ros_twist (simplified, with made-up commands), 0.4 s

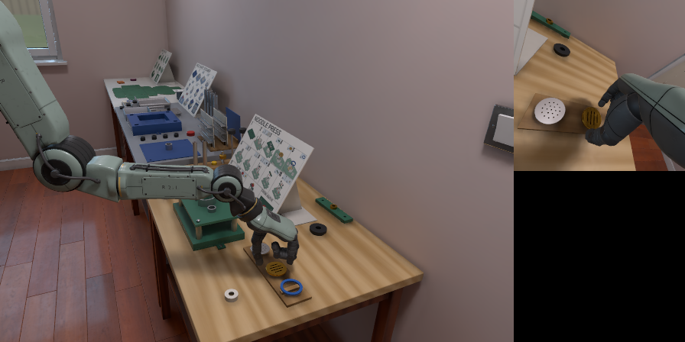R 590 -298 811, 0 0 -100, 84 -54 0, 39, tips 20 15 149, 20 94 150, 8 53 89, -13 49 79. Base. Camera 80 -871 1397, 56 72 -40, 80 -60 3

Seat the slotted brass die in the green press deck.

twist: {linear: {x: 0.011, y: -0.008, z: -0.031}, angular: {x: 0.00, y: 0.00, z: 0.00}}
gripper: {position: 0.040}
thumb: {thumb_x: -0.002, thumb_y: -0.002, thumb_z: 0.000}
index: {index_x: -0.002, index_y: 0.005, index_z: 0.000}
middle: {middle_x: 0.000, middle_y: 0.000, middle_z: 0.000}
ring: {ring_x: 0.000, ring_y: 0.000, ring_z: 0.000}
cmd_vel: {linear: {x: 0.000, y: 0.000}, angular: {z: 0.000}}
